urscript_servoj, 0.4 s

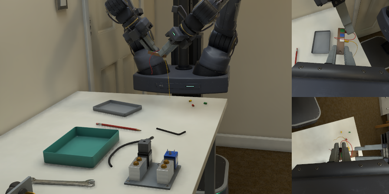R joints -6 29 8 85 14 73 23, 466 -47 991, -16 58 -80, 27 80 53, 7. L joints -12 40 -2 72 29 79 65, 513 6 989, -22 -70 -68, -90 41 -15, 19. Torso joints 426. Camera 1965 296 1249, -93 -24 -28, -24 97 -3
servoj([-0.1112, 0.5013, 0.1339, 1.4807, 0.2498, 1.2672, 0.3975]) # right
rq_move(240) # right
servoj([-0.2063, 0.7011, -0.0383, 1.2531, 0.5142, 1.3710, 1.1401]) # left
rq_move(212) # left
set_torso([0.426])

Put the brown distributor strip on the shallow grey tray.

servoj([-0.1093, 0.4917, 0.1326, 1.4994, 0.2615, 1.2503, 0.4093]) # right
rq_move(255) # right
servoj([-0.2058, 0.7031, -0.0366, 1.2497, 0.5145, 1.3771, 1.1388]) # left
rq_move(255) # left
